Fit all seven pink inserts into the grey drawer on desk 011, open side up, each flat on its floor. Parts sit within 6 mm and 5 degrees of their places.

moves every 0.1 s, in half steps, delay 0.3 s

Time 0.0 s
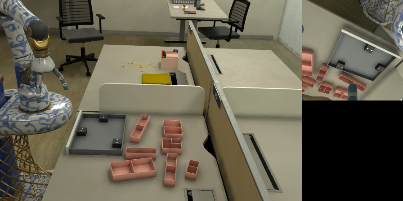C527 R400649562500600500505500600142t500418647i571541647m429541647e347578623

hold
R500496500
R500484500e500484500
R500466500e500466500
R500452500e500456500
R500448500e500456500
R500450500e500456500
R500454500e500456500
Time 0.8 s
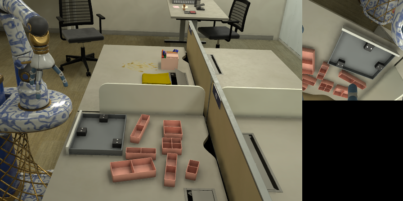C527 R400644562500600500505500600142t500418647i571541647m429541647e346574623

R500458500e500456500
R500458500e500456500
R500456500e500456500
R500458500e500456500
R500470500e502456500
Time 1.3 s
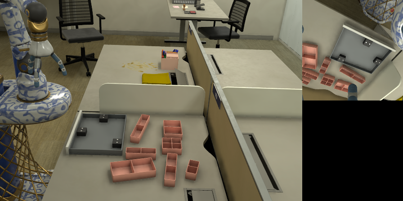C527 R400632562500600500505500600142t500418647i571541647m429541647e346563623

R500486500
hold
hold
hold
hold
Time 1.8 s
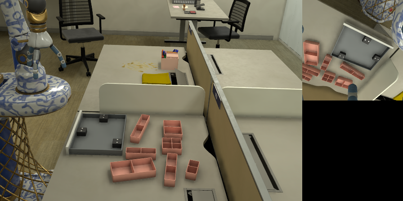C527 R400625562500600500505500600142t500418647i571541647m429541647e347552623

hold
B502496500
B506488500
B510478500
B515468501
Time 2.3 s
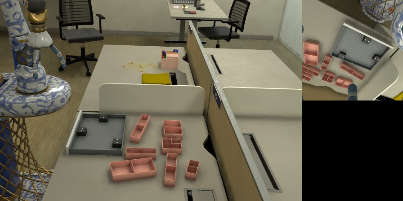C527 R400624562500600500505500600142t500418647i571541647m429541647e346553623

B519460501
B522453501
B525447501
B527442501
B529438501
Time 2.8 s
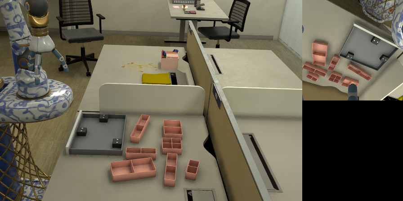C527 R408624544500600500504500600142t500418647i571541647m429541647e354553605

B530436501
B530436502
B529438501
B528441501
B526445501
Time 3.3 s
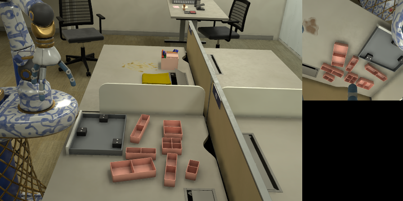C527 R420624515500600500504500600142t500418647i571541647m429541647e365553579

B524450501
B520457501
B516465501
B512474501
B508484500
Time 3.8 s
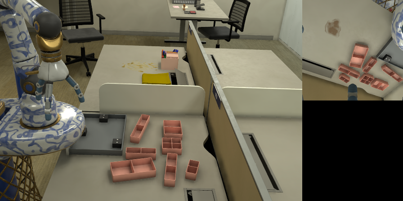C527 R433624485500600500504500600142t500418647i571541647m429541647e378553548

hold
hold
R498498502
hold
hold
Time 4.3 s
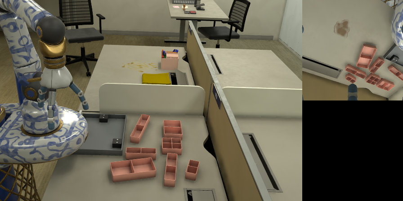C527 R437624476500600500503500600142t500418647i571541647m429541647e383553536

R509506505500504500500t500505500i495497500m505497500
R520514511500510500500t500511500i491495500m509495500
R540526520500520500500t500512500i490494500m510494500
R557538528500530500500t500510500i491495500m509495500
R575552539500536500500t500507500i491495500m509495500
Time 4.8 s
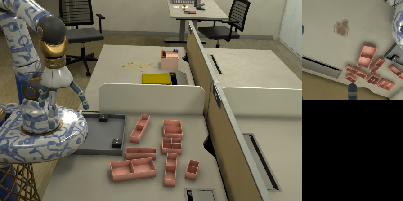C527 R439626477500600500507500600137t500423647i566538647m434538647e384553536

R588560545500540500500t500505500i491495500m509495500
R592564548500540498500t500505500i491495500m509495500
R594566548500540498500t500506500i491495500m509495500
R595566550500540498500t500507500i491494500m509495500
R597566550500542498500t500508500i491494500m509494500
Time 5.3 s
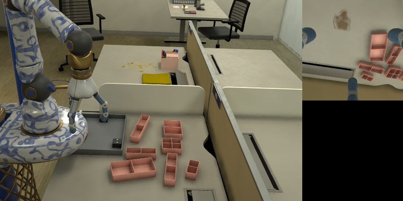C527 R459639487499600500538501593107t500436647i552530647m448530647e398551535

R597564550500542498500t500508500i490494500m510494500
R596566548502540498500t500508500i490494500m510494500
R597566550502540498500t500508500i490494500m510494500
R596566548500540498500t500508500i489494500m511494500
R597564550499540496500t500510500i489494500m511494500
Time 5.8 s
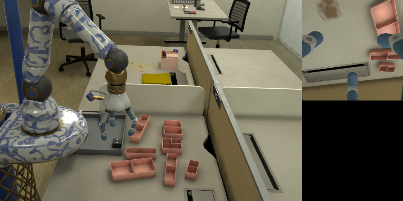C527 R483657500499600500569501573079t500447647i539522647m461522647e422554535

R597564550499540496500t500512499i488494499m511494499
R597566550500540498500t500512499i488494499m512493499
R597566550500540498500t500513500i490494500m511494500e588562533
R596566548500542498500t500512500i496497500m504498500
R596564548499542496500t500511500i496497500m504498500
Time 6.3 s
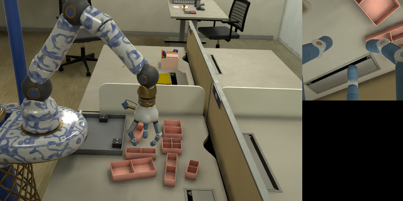C527 R506672511499600500589501546049t500461647i525514647m475515647e442563539

R596566548499540496500i498499500
R597566550501540496500t500508497i486492494m514492494
R594568548502540498500t500501500i499500500m501499500
R590570545500540498500t500503501
R575570537499538496500
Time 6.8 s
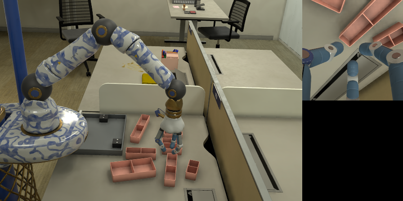C527 R533692525499600500600501507022t500478646i515509646m485509646e468586548

R555564528499534496500t500502499i498499499m502499499
R533546515502524498500t500502500i501500500m499501500
R517532507500514498500t500501500
R507516503500506498500
hold
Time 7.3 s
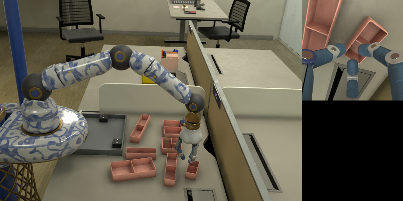C527 R549709534499600500597501476018t500481646i514508646m486508646e479609550

R500498500
hold
hold
hold
R496504501
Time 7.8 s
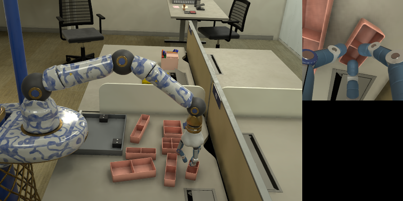C527 R550711534500600500596500473021t500481647i516509646m484509646e480611550

R494510503500502500500t500502500i499500500m501499500
R496512503t500503499i497498499m503498499
R498514500t500502500i499500500m501499500
R498524498t500502499i498499499m501499499
R498532500t500505499i495497498m505497498
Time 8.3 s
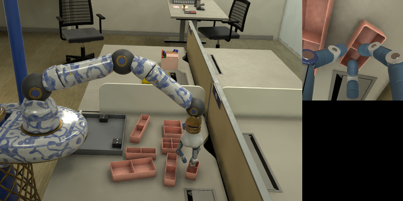C527 R549712535500600500596500472019t500483646i515509646m485509646e480611551

R500526500t500502501i498499501m502499501
R500514500t500502499i498499499m502499499
R500504500t500499501i502501502m498501502
Rt500502499i499499499m501499499
Rt500505498i494497497m506497497
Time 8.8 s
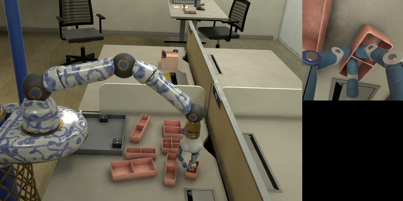C527 R549718535499600500596501472011t500486646i511507645m488507645e481615551

Rt500503501i497499501m503499501
Rt500502502i499499502
Rt500497501i504502502m496502502
Rt500502498i498498498m502498498
Rt500508495i490494494m510494494
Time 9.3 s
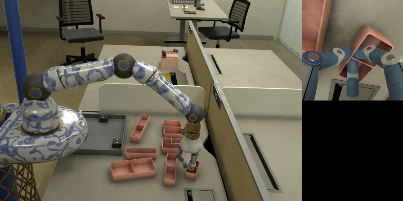C527 R549718535500600500596500472006t500489646i509506645m491506645e481615551

R500498500t500513495i485491492m514491492
R500488500i488493494m512493494
R500474500
R500456500t500510495i490493493
R500444500i489492493e489468506
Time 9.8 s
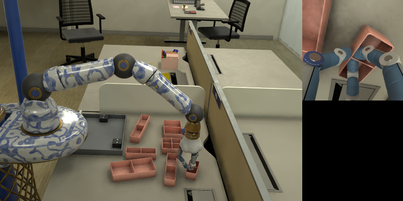C527 R549718535500600500596500472001t500491646i507505645m493505645e481615551

R500442500m510492493e487468508
R498454500e489474506
R500474498e494486501
R500490498e498496500
hold
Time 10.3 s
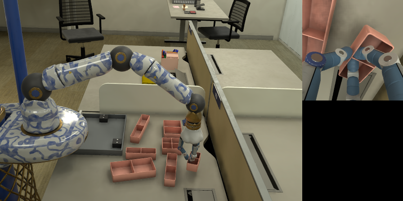C527 R549705535500600500596500472001t500491646i507505645m493505645e478607552

hold
R497490505500494500500
R490480512500486500500
R472472531500474498500
R455472551500464498500
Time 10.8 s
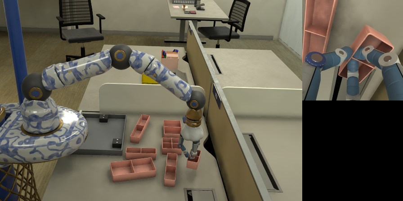C527 R549704534500600500596500473001t500491646i507505645m493505645e478607552

R434478573500456498500
R422488587500452498500i490491493
R415494594500450498500
R414498596498450498500
R414500596498450498500
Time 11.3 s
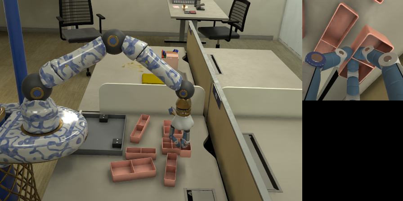C527 R536698549502600500600498507001t500491646i507505645m493505645e468590560

R412500597498450500500
R412498597498450500500
R413498594498450500500
R416500596498450498500e447476539
R416500596498450498500
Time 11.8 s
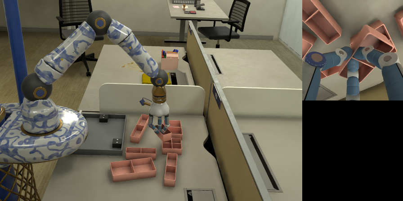C527 R513698575505600499586496550001t500491646i507505645m493505645e453577569

R414500596498452498500
R413500594496452499500
R414500596496450499500
R414500596498450500500t500510494m509492494
R413502594498450500500
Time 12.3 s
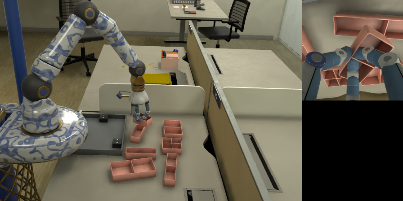C527 R493698597507600499559496580001t500491646i507505645m493505645e442573577

R417506592496452499500
R429518580496454499500
R445528561498458498500
R467528537500470498500
R483524519500482500500
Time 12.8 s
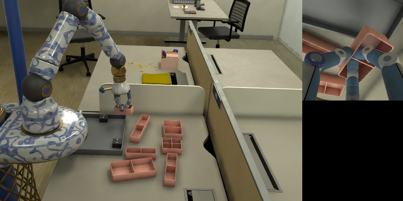C527 R469699624509600499514500599001t500491646i507504645m493504645e428573589

R495514507500490500500
hold
R500500498
Rt500511494i491491493
hold
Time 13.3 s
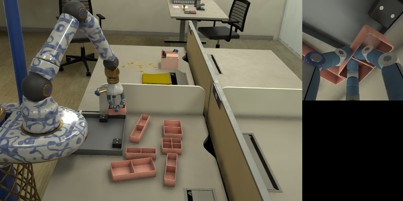C527 R465705629510600500498501600001t500491646i507504645m493504645e428576593

R498504500500502500500
R494510503
R496518503
R498524500
R500524500
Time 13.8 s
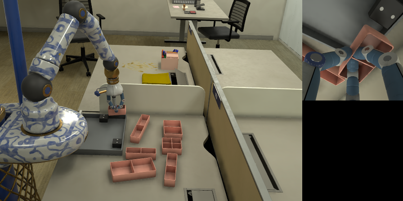C527 R464705629510600499498501600001t500491646i507504645m493504645e428576593

R498520500
R496516501
R496516501500500502500
R500516500501500508500
R506516501500500514500
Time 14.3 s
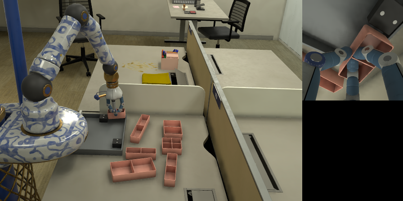C527 R463711630510600499499501600001t500491646i507504645m493504645e429580596

R509518503500500514500m508492494
R507518503502500510500
R502514502
R500508500
R500504500500500500500
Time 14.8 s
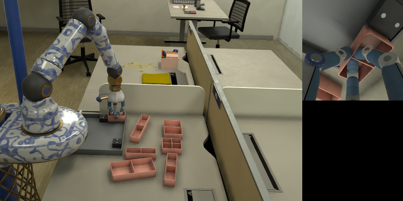C527 R464716630501600499499501600001t500491646i507504645m493504645e436583596

hold
hold
Rt500506497i496495497m504496497
Rt500501500i499500500m500500501
Rt500499500i501500500m499500500
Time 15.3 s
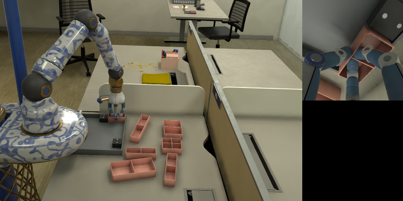C527 R464717630500600500499500600001t500491646i507504645m493504645e438585596

Rt500498500i501501500m498501500
Ri502501499
hold
hold
Rm499500500
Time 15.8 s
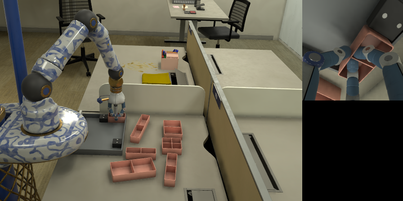C527 R464717630500600500499500600005t500488646i508505645m491505645e438585596

R500494500t500494500i505503501m495503500
R500482498i506503501m494503501
R506464497t500494500
R514444496i504502501m496502501e482468478
R541440490i502501501
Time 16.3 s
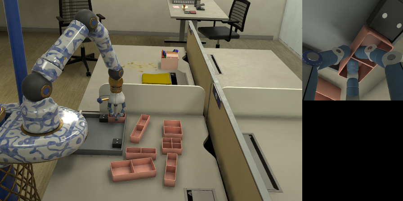C527 R464716630500600500499500600014t500484646i512508645m488507645e438584595

R576454480
R607474471
R619488470
R619496470
R619498470
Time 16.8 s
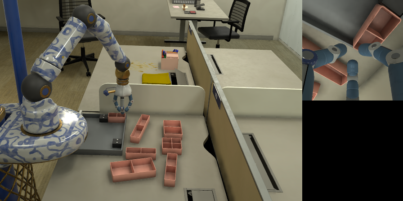C527 R476704627500600500499500600021t500481646i516509646m484509646e438579590

R619500470
R620500467500502498500
R619502470
R617506470
R607514471
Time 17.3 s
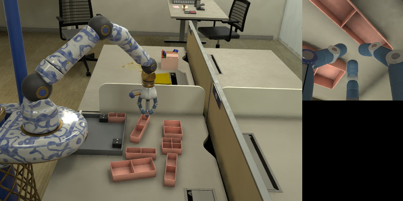C527 R510704618500600499499501600021t500481646i516509646m484509646e457591582

R589522476
R562528484
R533528493
R512520498
hold
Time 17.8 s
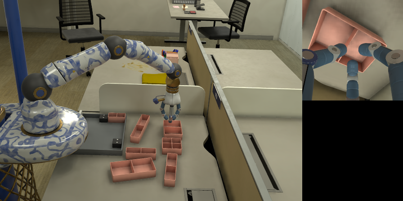C527 R535708612499600499499501600021t500481646i516509646m484509646e470610578

R500502500
hold
hold
R499504504
R497510507t500501500i499499500m501499500
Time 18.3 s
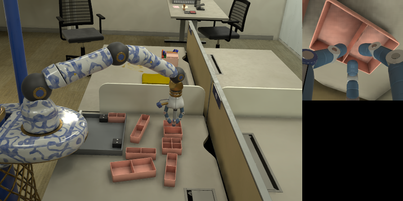C527 R537711611500600500499500600021t500481646i516509646m484509646e471613578

R497512507t500503499i496498498m504498498
R498514502t500501500i498499500m501499500
R500524500t500501500i498499500m502499500
R500534500t500504499i495497498m505497498
R500528500t500503501i498499501m502499501
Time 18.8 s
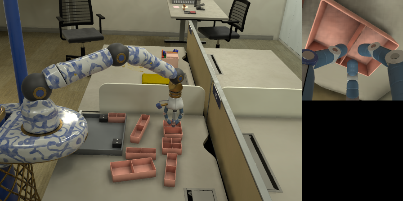C527 R536713612500600500499500600017t500483646i514508646m486508645e471614578

R500514500t500502499i497498499m503499499
Rt500500501i501500502m499501502
Rt500502499i498499499m502499499
R500500500t500506498i493496497m506496497
Rt500503500i497498500m503498500
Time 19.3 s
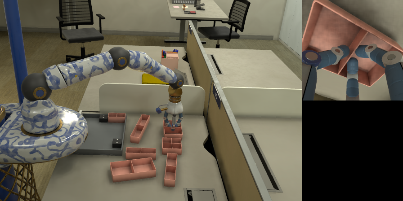C527 R536718612500600500499500600011t500486646i511507646m489507646e472618579

Rt500502501i498499501
Rt500497502i504502502m501500502
Rm502498501
Rt500497500m503498500
Rm504497500
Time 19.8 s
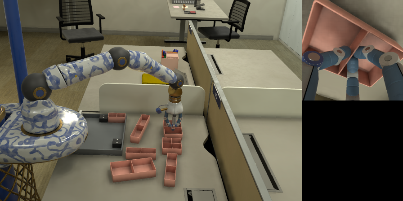C527 R536718612500600500499500600005t500488647i508505646m491505646e472618579

Rt500503499i497498499m502499499
Rt500508497i491495496m506496496
Rt500505500i496497500m502499500
Rt500499501i497498501m499500501
Ri497498501
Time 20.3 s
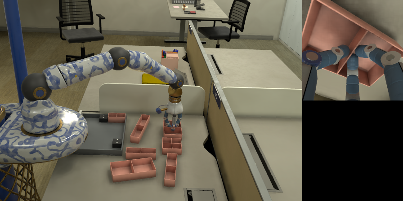C527 R536719612500600500499500600005t500487646i510506646m495503646e472618579

Rt500501499i497498499m501499499
Rt500507497i494496496m507496496
Rt500511495i489494492m512494492
Rt500513494i486492490m515492490
R500496500i487492491
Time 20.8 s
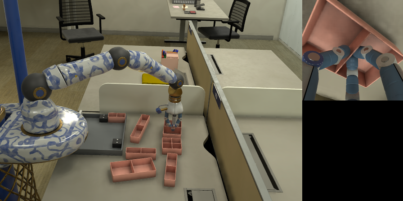C527 R536719612500600500499500600003t500487647i507504647m494503647e472618579

R500486500
R500472498
R498456498
R498444500e488464502
R500444500e488468502
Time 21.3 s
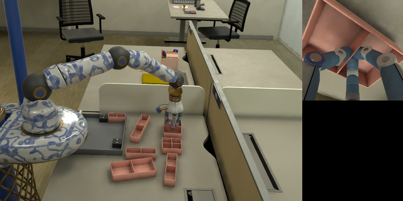C527 R537717612500600500499500600000t500490646i506504646m495503646e472617579

R500454500
R500472498
hold
hold
hold
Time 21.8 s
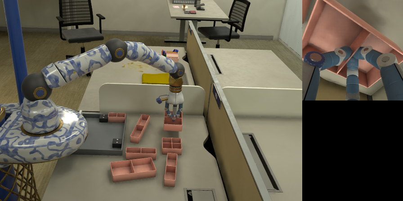C527 R536704612501600500499500600000t500490646i506504646m495503646e470609578

R496490501
R490478502
R468468503498498502500
R440466505
R410472510498498502500
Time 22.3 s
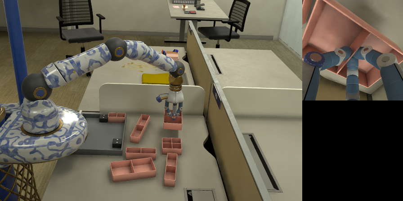C527 R536702612501600500499500600000t500490646i506504646m495503646e469607578

R391482513496498503500
R382492512497498505500
R379496513497498505500
R379498513497498505500
R379500513497498505500e440454515
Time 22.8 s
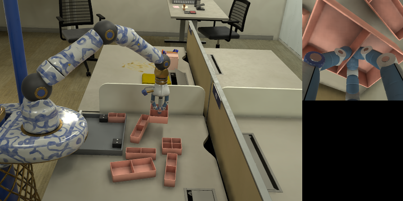C527 R512696615499600498497502600000t500490646i506504646m495503646e457588580

R379500513497498505500
R379498515497498505500
R379498515497498505500
R380500512497498505500
R380500512497498505500
